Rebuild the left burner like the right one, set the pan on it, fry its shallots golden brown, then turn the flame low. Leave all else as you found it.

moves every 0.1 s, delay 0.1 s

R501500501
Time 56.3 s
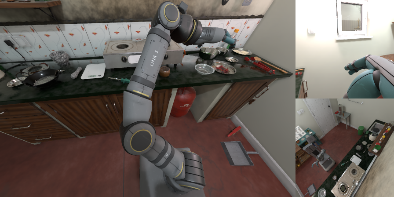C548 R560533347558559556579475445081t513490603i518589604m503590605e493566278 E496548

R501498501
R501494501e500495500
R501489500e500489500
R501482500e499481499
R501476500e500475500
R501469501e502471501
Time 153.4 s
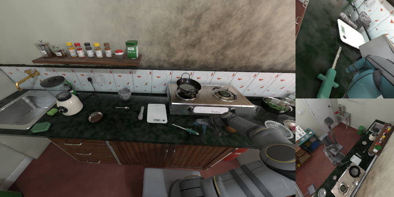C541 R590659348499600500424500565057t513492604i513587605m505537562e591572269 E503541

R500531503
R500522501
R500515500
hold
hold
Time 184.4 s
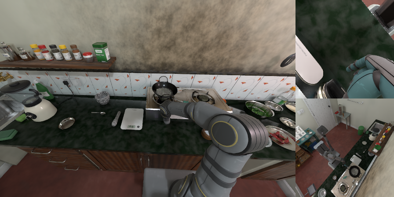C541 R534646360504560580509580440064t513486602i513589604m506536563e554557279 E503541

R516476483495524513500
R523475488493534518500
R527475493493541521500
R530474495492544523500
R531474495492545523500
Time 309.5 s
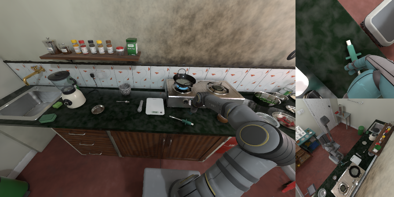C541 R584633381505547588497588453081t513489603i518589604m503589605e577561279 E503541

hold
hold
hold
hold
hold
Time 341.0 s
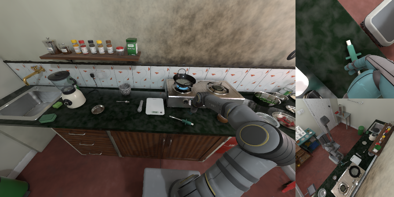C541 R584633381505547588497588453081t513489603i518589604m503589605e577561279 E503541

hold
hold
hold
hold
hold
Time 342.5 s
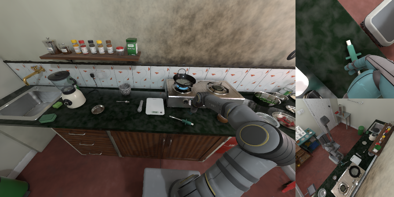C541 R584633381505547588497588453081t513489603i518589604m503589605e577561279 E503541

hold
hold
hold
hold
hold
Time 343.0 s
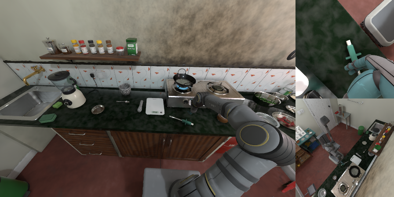C541 R584633381505547588497588453081t513489603i518589604m503589605e577561279 E503541

hold
hold
hold
hold
hold
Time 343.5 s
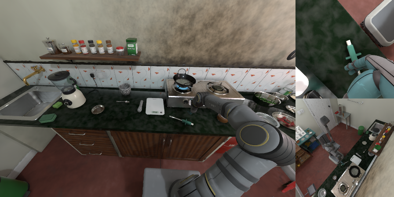C541 R584633381505547588497588453081t513489603i518589604m503589605e577561279 E503541

hold
hold
hold
hold
hold
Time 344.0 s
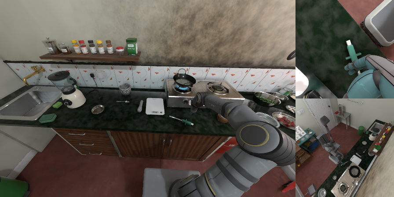C541 R584633381505547588497588453081t513489603i518589604m503589605e577561279 E503541

hold
hold
hold
hold
hold
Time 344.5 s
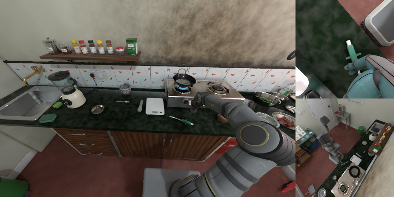C541 R584633381505547588497588453081t513489603i518589604m503589605e577561279 E503541

hold
hold
hold
hold
hold
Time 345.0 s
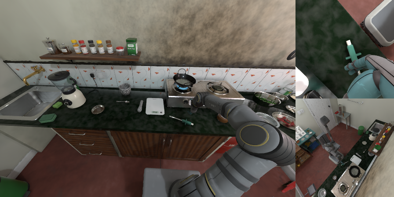C541 R584633381505547588497588453081t513489603i518589604m503589605e577561279 E503541

hold
hold
hold
hold
hold
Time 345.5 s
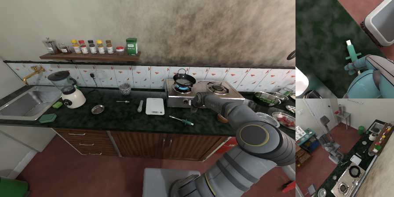C541 R584633381505547588497588453081t513489603i518589604m503589605e577561279 E503541

hold
hold
hold
hold
hold
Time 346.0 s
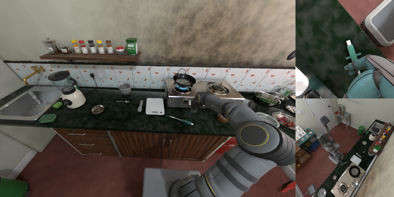C541 R584633381505547588497588453081t513489603i518589604m503589605e577561279 E503541

hold
hold
hold
hold
hold
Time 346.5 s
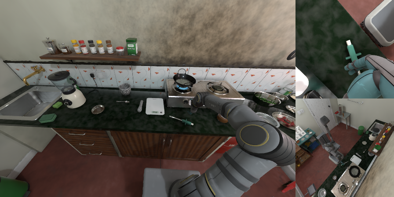C541 R584633381505547588497588453081t513489603i518589604m503589605e577561279 E503541

hold
hold
hold
hold
hold
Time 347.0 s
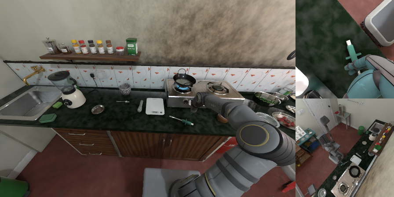C541 R584633381505547588497588453081t513489603i518589604m503589605e577561279 E503541

hold
hold
hold
hold
hold
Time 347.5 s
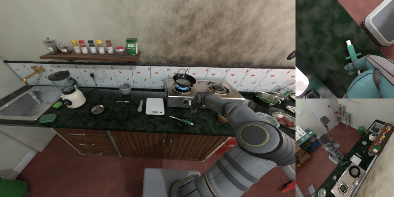C541 R584633381505547588497588453081t513489603i518589604m503589605e577561279 E503541

hold
hold
hold
hold
hold
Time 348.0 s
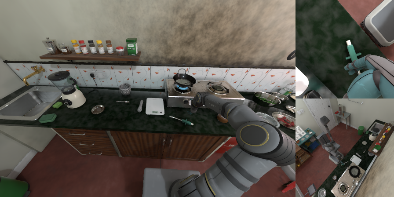C541 R584633381505547588497588453081t513489603i518589604m503589605e577561279 E503541

hold
hold
hold
hold
hold
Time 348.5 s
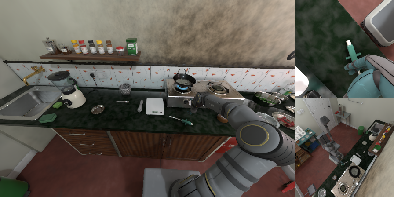C541 R584633381505547588497588453081t513489603i518589604m503589605e577561279 E503541

hold
hold
hold
hold
hold
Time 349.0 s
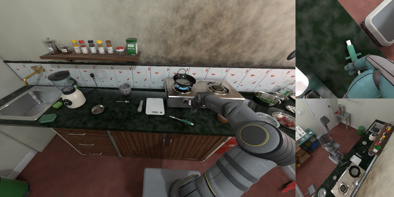C541 R584633381505547588497588453081t513489603i518589604m503589605e577561279 E503541

hold
hold
hold
hold
hold
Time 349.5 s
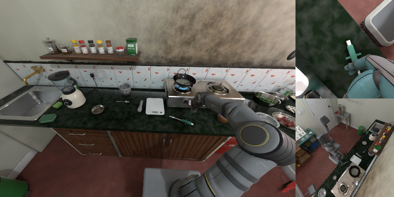C541 R584633381505547588497588453081t513489603i518589604m503589605e577561279 E503541

hold
hold
hold
hold
hold
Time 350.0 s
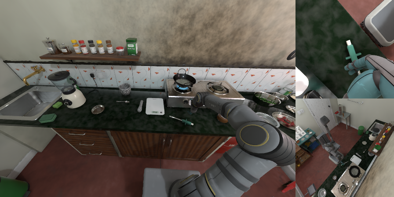C541 R584633381505547588497588453081t513489603i518589604m503589605e577561279 E503541

hold
hold
hold
hold
hold
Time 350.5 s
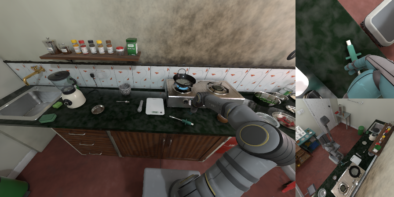C541 R584633381505547588497588453081t513489603i518589604m503589605e577561279 E503541

hold
hold
hold
hold
hold
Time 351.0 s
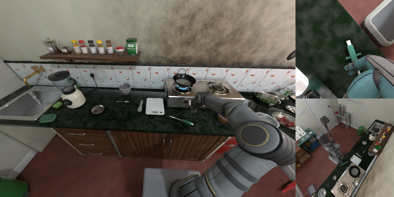C541 R584633381505547588497588453081t513489603i518589604m503589605e577561279 E503541

hold
hold
hold
hold
hold
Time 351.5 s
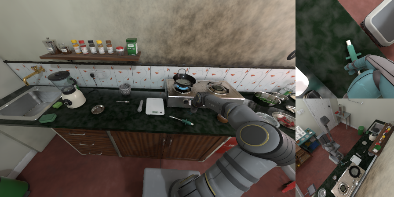C541 R584633381505547588497588453081t513489603i518589604m503589605e577561279 E503541

hold
hold
hold
hold
hold
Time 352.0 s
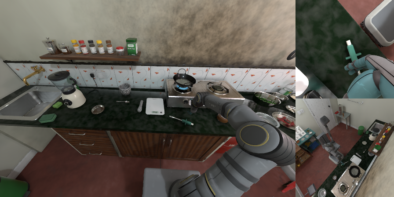C541 R584633381505547588497588453081t513489603i518589604m503589605e577561279 E503541

hold
hold
hold
hold
hold
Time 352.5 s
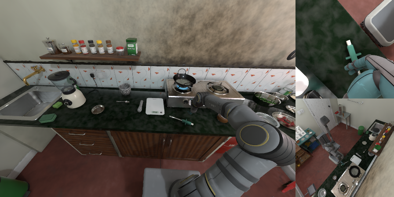C541 R584633381505547588497588453081t513489603i518589604m503589605e577561279 E503541

hold
hold
hold
hold
hold
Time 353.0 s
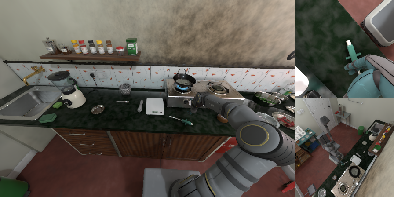C541 R584633381505547588497588453081t513489603i518589604m503589605e577561279 E503541

hold
hold
hold
hold
hold
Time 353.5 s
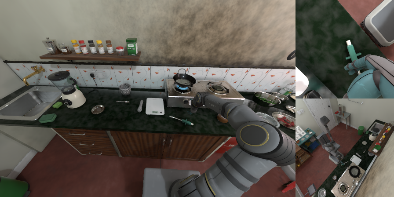C541 R584633381505547588497588453081t513489603i518589604m503589605e577561279 E503541

hold
hold
hold
hold
hold
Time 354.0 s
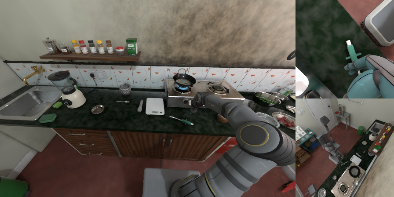C541 R584633381505547588497588453081t513489603i518589604m503589605e577561279 E503541

hold
hold
hold
hold
hold
